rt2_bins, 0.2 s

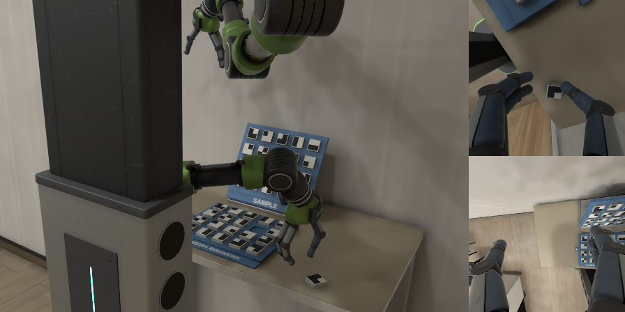R 619 330 455, 21 17 -96, -1 -98 -17, 126, tips 0 -75 145, 12 74 146, -12 74 146. L 287 -180 63, 0 0 -100, 85 -53 0, 43, tips 0 31 146, 12 -29 147, -12 -30 146. Base. Camera -629 -540 632, 81 49 -32, 52 -85 3

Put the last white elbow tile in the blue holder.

0 128 128 128 128 128 128 0 128 128 128 128 128 128 128 128 128 126 110 121 128 128 126 168 128 128 128 128 128 128 128 128 128 128 128 128
